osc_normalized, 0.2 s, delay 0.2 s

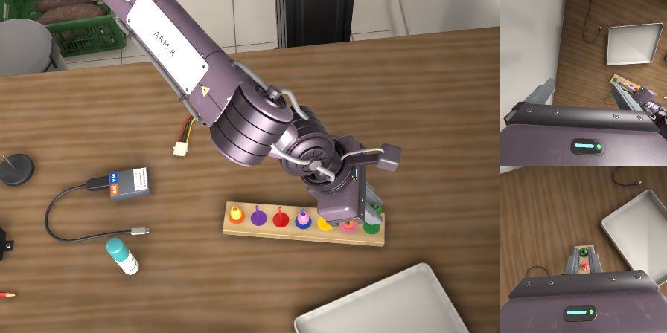R 533 -104 84, 17 47 -87, 94 -35 0, 17. L 627 76 291, 0 0 -100, 0 -100 0, 110. Camera 852 -297 873, -48 4 -87, 23 97 -8

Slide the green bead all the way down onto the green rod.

[0.003, -0.001, -0.100, 0.000, 0.000, 0.000, 1.00, 0.000, 0.000, 0.000, 0.000, 0.000, 0.000, -1.00]
